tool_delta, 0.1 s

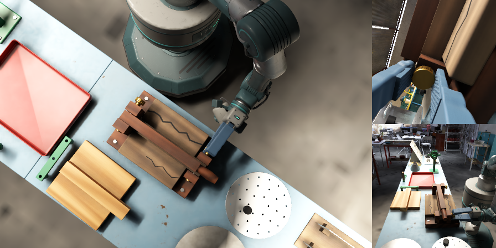R 72 1251 27, -58 -1 -81, -8 100 4, 29. Base. Camera 1314, 0 100 9, 100 0 0

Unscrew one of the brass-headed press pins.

R489501499500499559512 B500500500
